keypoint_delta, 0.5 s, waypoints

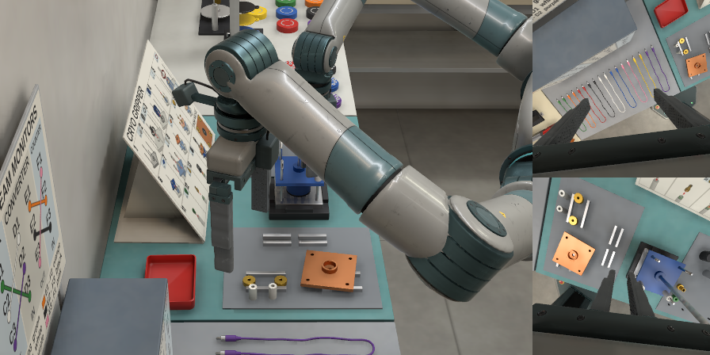R 100 1030 1495, 0 100 0, -24 0 97, 25. L -24 767 955, 0 100 0, 34 0 94, 128. Base. Camera 1979, 1 58 82, 100 -1 0

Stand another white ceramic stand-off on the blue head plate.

R434584311527499513471499487 L500500500 B500500500
